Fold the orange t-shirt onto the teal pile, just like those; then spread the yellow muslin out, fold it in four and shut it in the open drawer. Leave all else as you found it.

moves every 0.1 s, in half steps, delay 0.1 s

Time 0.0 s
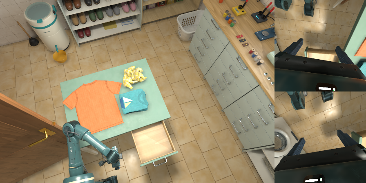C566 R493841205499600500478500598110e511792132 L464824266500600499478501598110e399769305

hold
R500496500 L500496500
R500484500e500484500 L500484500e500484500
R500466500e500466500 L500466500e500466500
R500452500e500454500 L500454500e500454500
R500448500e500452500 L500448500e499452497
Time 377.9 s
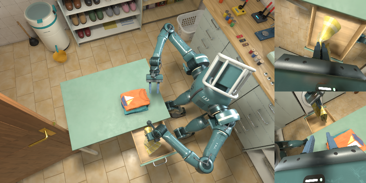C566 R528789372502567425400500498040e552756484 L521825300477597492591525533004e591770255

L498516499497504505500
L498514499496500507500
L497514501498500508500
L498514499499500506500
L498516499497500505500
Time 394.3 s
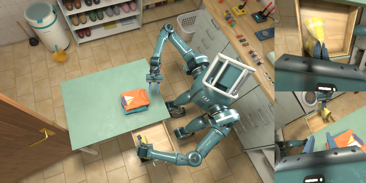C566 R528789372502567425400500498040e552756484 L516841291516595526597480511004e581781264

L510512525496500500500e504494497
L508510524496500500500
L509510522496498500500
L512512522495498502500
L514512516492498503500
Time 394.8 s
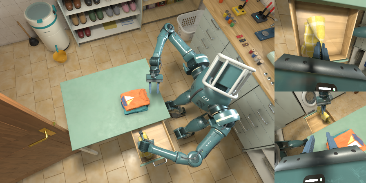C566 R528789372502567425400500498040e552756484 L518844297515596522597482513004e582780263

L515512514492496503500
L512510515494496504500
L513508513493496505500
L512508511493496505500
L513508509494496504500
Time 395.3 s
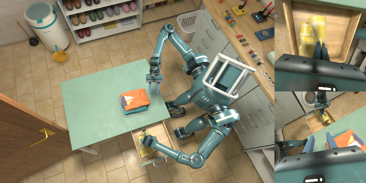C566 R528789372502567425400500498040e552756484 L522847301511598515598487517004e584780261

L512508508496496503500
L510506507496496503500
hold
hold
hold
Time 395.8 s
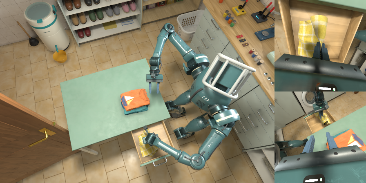C566 R528789372502567425400500498040e552756484 L524848302509599513597489520004e585780260

L500500500
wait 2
L505504503498500504500
L512506504494498508500
L513506505493496510500
L515508505494496512500
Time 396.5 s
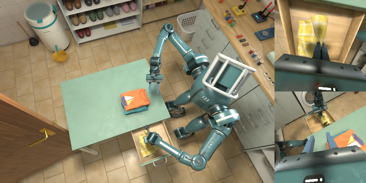C566 R528789372502567425400500498040e552756484 L526849303503599509597495522004e587780258

L517510506493496514500
L519510507495496515500
L519510507494496517500
L519512507492496516500
L519514507491494518500
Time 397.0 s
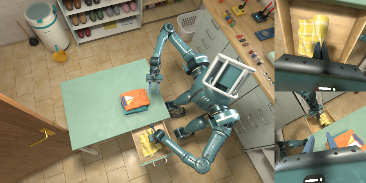C566 R528789372502567425400500498040e552756484 L531852305489599503596510525004e592780254

L517514506491494518500
L518514505491496518500
L517514506492496521500
L517514506492496521500
L515514505493496519500
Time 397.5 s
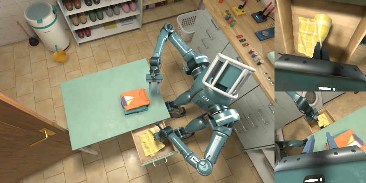C566 R528789372502567425400500498040e552756484 L536856306471595494591530528004e596782252

L515516505491496518500e503510499
L515518505491496518500e503514499
L515518505493496519500e501518503
L515520505494496517500
L513522505495498515500
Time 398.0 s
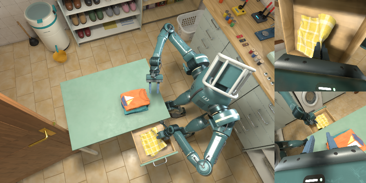C566 R528789372502567425400500498040e552756484 L540861308456589486584546528004e597786252

L511522505495498515500
L512522504494498512500
L510518503495498509500
L504512500497500505500
hold
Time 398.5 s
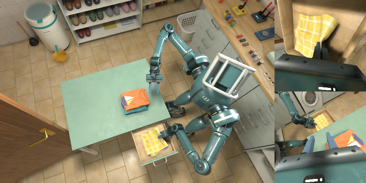C566 R528789372501567425400500498040e552756484 L542866309447583482578556527004e597792253

L500500500
hold
L500500500500500500510
hold
hold
hold
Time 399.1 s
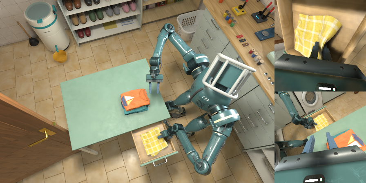C566 R528789372502567425400500498040e552756484 L542866309447583482578556527014e597792253

L500500500500500500507
hold
L502498501
L505490503
L512478504
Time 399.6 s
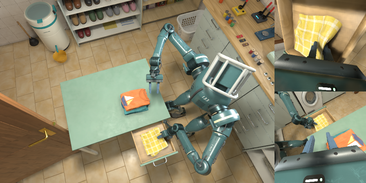C566 R528789372502567425400500498040e552756484 L543865309447583482578556527021e597792253

L513472505
L515468505500500500503
L515464505
L516458504
L515454501
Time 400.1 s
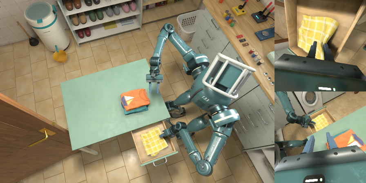C566 R528789372502567425400500498040e552756484 L547856310447583482578556527024e599788251

L516454499500500500503
L511456496503500499500
L508464493508500497500e526472484
L504470484515502496500e547470479
L503474477518502496500
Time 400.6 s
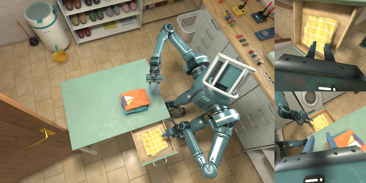C566 R527789372502567425400500498040e552756484 L550845308448585487579553530027e606781247

L502476470521502495500
L499474462523502494503
L498476456522502496500
L499480453522502496500
L500484451522504496500
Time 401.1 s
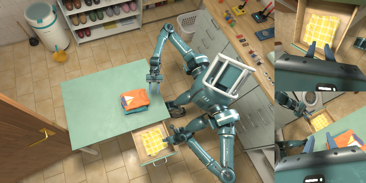C566 R528789372502567425400500498040e552756484 L550839298452588506582542538030e628777241

L499486448523504494500
L498492450523502494500
L498496452522502496500
L498500454522504496500
L498502456522506496500
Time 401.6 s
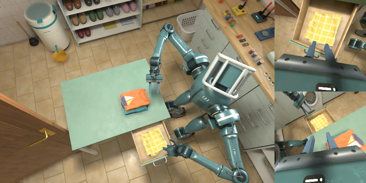C566 R528789372502567425400500498040e552756484 L549837284457586526585529544030e642777241

L497502458522506496500
L495502457521506497500
L496504455521506497500
L498508456520506497500
L496508460520506497500
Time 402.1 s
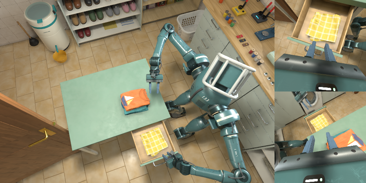C566 R528789372501567425400500498040e552756484 L548838272461580545588517544030e643778241

L493508461520506497500
L493508461519506498500
L495512462517506497500
L495512466517504497500
L494512468515504496500
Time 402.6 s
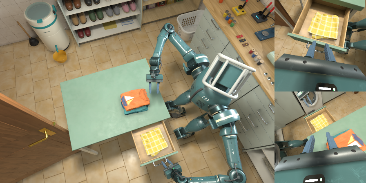C566 R528789372501567425400500498040e552756484 L547840262466572561591507542030e637780241

L494514468514504498500
L495514470514504498500e468506502
L496514473513502497500
L495510475510502498500
L498508486
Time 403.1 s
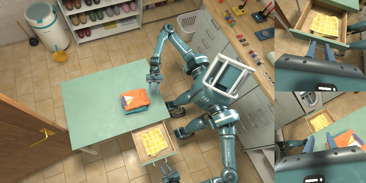C566 R528789372501567425400500498040e552756484 L545844254469564570592501540030e628782242

hold
hold
L501508498496500498500
L503516495493502496500
L504522493491502495500
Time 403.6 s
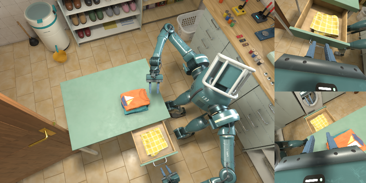C566 R528789372501567425400500498040e552756484 L545846253471566569592500539030e627783242

L505524491489502495500
L505528491489502495500
L504530493487502495500
L503534495487502495500
L502536496487502495500
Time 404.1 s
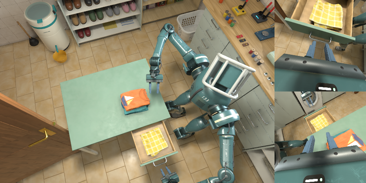C566 R528789372502567425400500498040e552756484 L546853251475575562593500537030e625783242

L501538498485502495500
L501538498485502495500
L500542500488502494500
L499544502488504494500
L499540502487504495500
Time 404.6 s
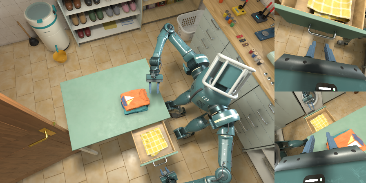C566 R528789372501567425400500498040e552756484 L546865251481583552594500534030e622785243

L498534504488502496500
L497526510492502498500
L495520513
L493512519498500499500e487496503
L493508523
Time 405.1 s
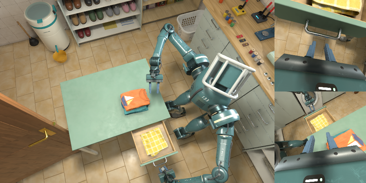C566 R528789372501567425400500498040e552756484 L546871254484587547594500533030e619786244

L490502524
L493502523
L491500522
L491500527
L488498532
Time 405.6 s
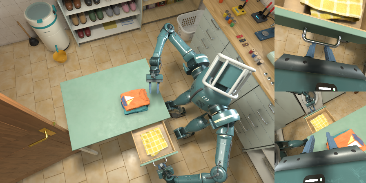C566 R528789372502567426400500498040e552756484 L544872260483587547594500534030e617786244

L486498540
R499500502 L485498542
L485498544
L484498546
L484498546
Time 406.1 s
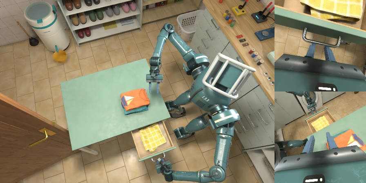C566 R528789372501567425400500498040e552756484 L540872269484587547594500534030e615786245

L483498547
L482498549
L481498551
L481498551
L481498551e470496510
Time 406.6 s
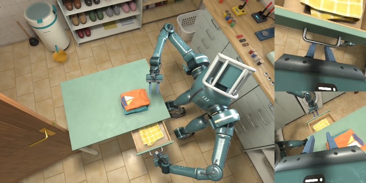C566 R528789372501567425400500498040e552756484 L536872281484587547594500534029e610786246

L481498551
L481498551
L483498552
L481498551
L481498551
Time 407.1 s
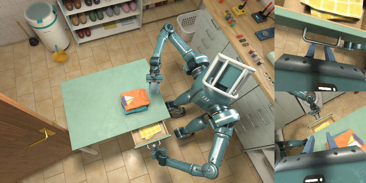C566 R528789372501567426400500498040e552756484 L532872293484587547594500533029e604785249

L482498549
L483498547
L484496546
L485496544
L485496542
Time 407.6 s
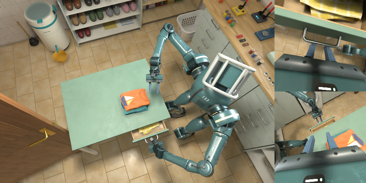C566 R527789372501567426400500498040e552756484 L528872304484587547594500534030e597786252

L485496539
L485496537e474498516
L487496534e480494512
L489496530e480494512
L489496526
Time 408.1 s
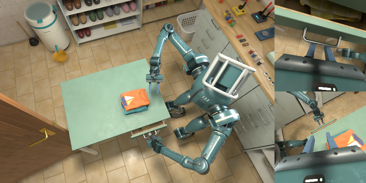C566 R527789372502567426400500498040e552756484 L526872312484587547594500534030e592785255

L493496519
hold
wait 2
L495496509
L493496514
L493496519
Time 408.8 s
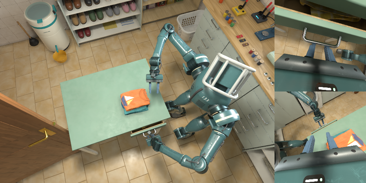C566 R527789372501567425400500498040e552756484 L525872314484587547594500533030e590785257

L492496521
L492496521
L492496521
L493496519
L494496517
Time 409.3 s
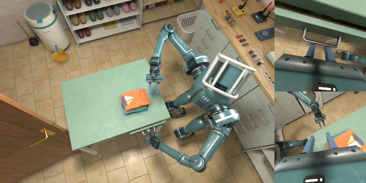C566 R527789372502567426400500498040e552756484 L523872318484587547594500533030e587785259

L495496511
hold
hold
L495496509
L494496512
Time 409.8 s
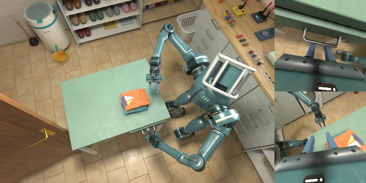C566 R527789372502567425400500498040e552756484 L523872319484587547594500533030e587785259

L493496514
L493496514
hold
hold
hold
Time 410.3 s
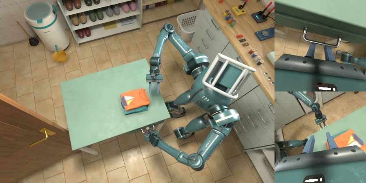C566 R527789372501567425400500498040e552756484 L522872321484587547594500533029e586785260

L495496509
L495496511
L494496512
L494496512
L495496511
hold
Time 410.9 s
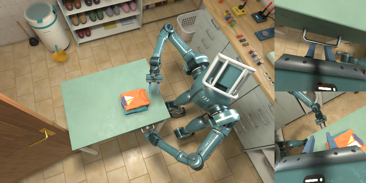C566 R527789372501567425400500498040e552756484 L522872322484587546594500533029e585785261

hold
L495496511
L495496515
L493496519
L491496522
R499500502
hold
